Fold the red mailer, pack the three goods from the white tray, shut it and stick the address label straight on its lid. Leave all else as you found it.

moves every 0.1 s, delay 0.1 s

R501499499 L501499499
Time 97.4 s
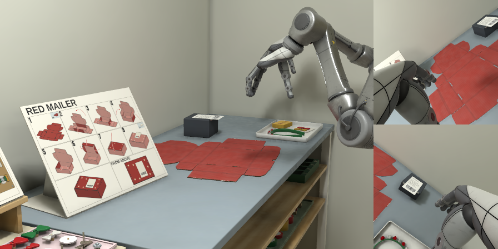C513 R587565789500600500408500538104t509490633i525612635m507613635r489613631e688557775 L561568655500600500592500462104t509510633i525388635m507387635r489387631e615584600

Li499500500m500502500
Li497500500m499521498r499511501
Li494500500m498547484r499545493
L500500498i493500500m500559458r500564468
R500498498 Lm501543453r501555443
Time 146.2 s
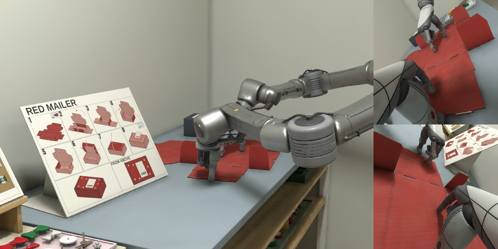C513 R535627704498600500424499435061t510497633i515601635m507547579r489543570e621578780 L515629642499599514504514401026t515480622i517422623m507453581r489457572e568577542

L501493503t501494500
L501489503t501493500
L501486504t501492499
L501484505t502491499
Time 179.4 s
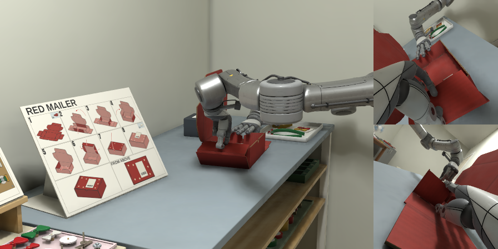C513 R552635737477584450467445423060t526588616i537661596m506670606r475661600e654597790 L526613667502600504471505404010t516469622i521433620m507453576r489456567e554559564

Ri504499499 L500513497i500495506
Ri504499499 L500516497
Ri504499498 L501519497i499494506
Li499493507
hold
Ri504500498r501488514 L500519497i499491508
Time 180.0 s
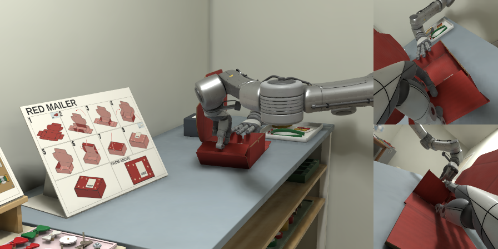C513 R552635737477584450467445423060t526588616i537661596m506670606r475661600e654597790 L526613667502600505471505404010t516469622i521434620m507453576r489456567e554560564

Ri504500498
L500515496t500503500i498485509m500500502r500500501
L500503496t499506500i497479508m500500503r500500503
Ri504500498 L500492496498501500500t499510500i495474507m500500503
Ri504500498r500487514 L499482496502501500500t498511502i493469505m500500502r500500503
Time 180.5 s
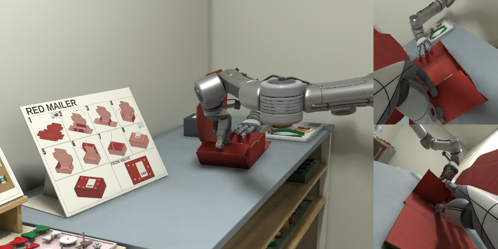C513 R552635737477584450467445423061t526588616i538661596m506670606r476661600e654598790 L525611666503600504470505405025t515477622i518418627m507453579r489456570e554559564

L499476493506501498500t498511505i494469503
Ri503500498r499487514 L497475486511501496500t497515509i498486504m500500501
Ri502500498r498488513 L496479481516501495500t497512510i502500507
Ri502500499 L494483479519501494500t498510506i503505506
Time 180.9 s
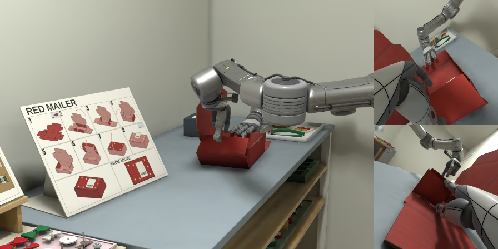C513 R552635737477584450467445423061t526588616i539661595m506670606r476659602e654597790 L524601661508597522470523407051t512493632i515398633m507453580r489456571e557560557

L494487480519501493500t498509503i502502504e511516480
Rr499489512 L495493482518501493500t499505500
Ri501499499 L495501484518501493500t499505500i500498500
Ri501499499r499490512 L495511485519501493500t500502500
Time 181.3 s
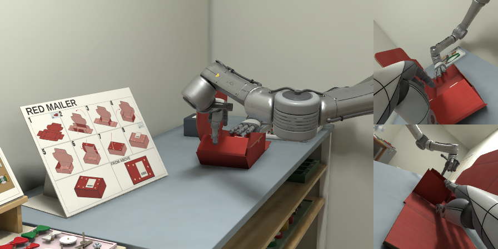C513 R552635737477584450467445423061t526588616i538661595m506670606r475659601e654597790 L523599656515589543472546416057t511499634i516398636m507453580r489456571e562567549

Ri501499499 L496518487518500493500
Ri501499500 L497524491516499494500
Ri501499500 L500527497514500495500
Ri501499499r499488514 L502529504510500496500
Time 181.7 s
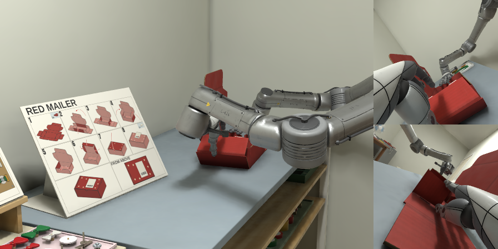C513 R552635737477584450468445423061t526588616i538661595m506670606r475661600e655597790 L522608653522573564477568430059t510500634i516398635m507453580r489456571e566583548

L503527508505500498500e505531513
L503516506502500499500e503521510
Rr500487514
L500500500
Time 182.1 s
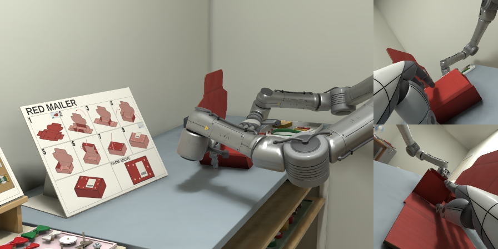C513 R552635737477584450468445423061t526588616i538661595m506670606r475660600e655597790 L523614655523571566478570433059t510500634i516398635m507453580r489456571e568591551

hold
L501500503t500498500i500504500
L505501512t501496500i500506500
Rr499490512 L508501520i500506500
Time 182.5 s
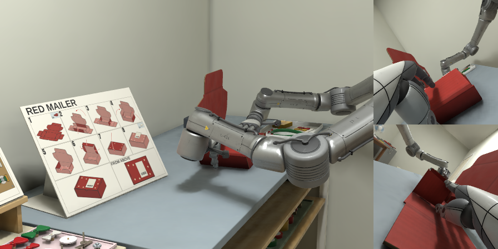C513 R552635737477584450468445423061t526588616i537661595m506670606r475659602e654597790 L523614656523571566478570432055t511498634i516401635m507453580r489456571e568592551

L509499523t501496500i500505499
Ri502499499 L509496522t501496500
L508493521t500499500i500503500
Rr500488514 L507491520t500494500i500507500m500500499r500500499e493495509
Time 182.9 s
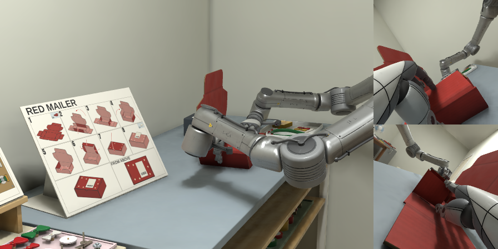C513 R552635737477584450468445423061t526588616i538661596m506670606r475661600e655597790 L527612667523571566478570432048t511494634i516407635m507453580r489456571e566593555

L507489519t500489500i500511500m500500496r500500497
Rr500487514 L507488517t501488500i501511498
Ri502500498 L507488517t500500499i500494500m500500502r500501501
Ri502500498 L505490514t500504499
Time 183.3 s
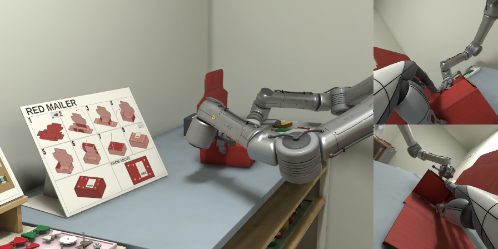C513 R552635737477584450468445423061t526588616i538661595m506670606r475659602e655597790 L529608673523572566478570432043t512492633i517413634m507453578r489457570e564590557

Rr500489512
L502498504t500499499
Ri501500499 Lt501498499i500499500
Ri501499499r500490512 Lt501497499
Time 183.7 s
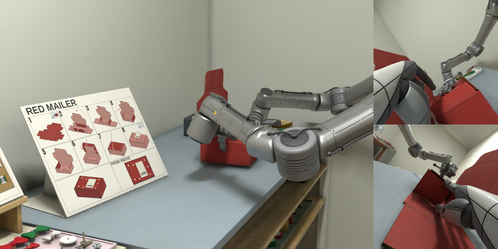C513 R552635736477584450468445423061t526588616i538661595m506670606r475659601e654597790 L530607675523572566478570432049t511495633i516407635m507453581r489457571e564590558

L501501502t501497500i500502497
L500503501499500500500i500506494
Ri502499499 L500506500i500509491
Ri502499499 L500507500498500501500i500509492
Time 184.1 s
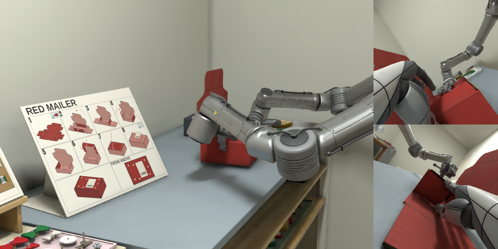C513 R552635737477584450468445423061t526588616i537661595m506670606r475661599e654597790 L530608674523573565478569431045t511494633i516413629m507453581r489457571e563589558

Ri502499499r501487515 L500507500498500501500i500509495
Ri502499499 L500506500498501501500t501491500i501501502m500500499
Ri502499499 L499506500498501501500t501490500i501500504m500500497r500499498
Ri502499499r500487514 L499506500498500501500t501487498i500503498
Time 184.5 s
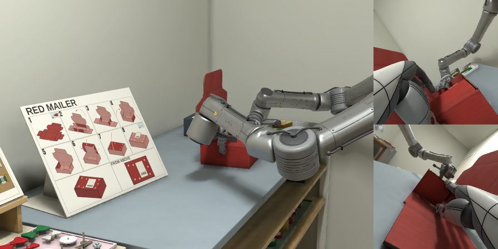C513 R552635737477584450468445423061t526588616i538661595m506670606r475660601e654597790 L529611674522575562476566429039t512491632i517418628m507453579r489457570e563589559

L500507500498500501500t502488494i500505495m500500497r500499497
L500507500498500501500t501490494
L500506500496500501500t501493496
Rr500489513 L501504501491500503500t500495497i500501500e493484502
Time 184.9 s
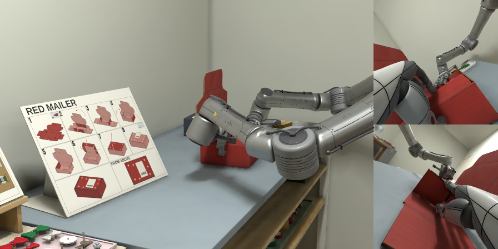C513 R552635737477584450468445423061t526588616i538661595m506670606r475659601e654597790 L529613674521578559475563426029t514483627i517423622m507453577r489456568e563588559

L502503502486500505500e489473503
Rr500489513 L502502503483500506500t500496498i500502500
L502503503483500506500t500495498i500502500
L501502503483500506500t500495497i500503500
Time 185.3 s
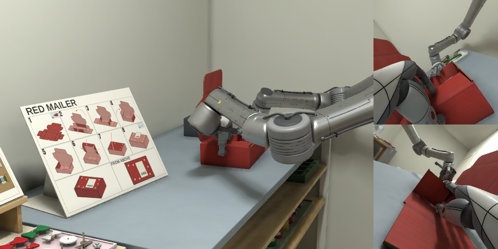C513 R552635737477584450468445423061t526588616i537661595m506670606r475661600e654597790 L529615674514591538471541414025t514480625i517425622m507453577r489456568e558577560

Rr500487515 L501502503483500506500t500496498
L502502504483500506500t500497498i500502500m500500499
Rr500486515 L502503503483500506500t500494498i500504500r500500499e489474518
L502504503482501506500t500494499
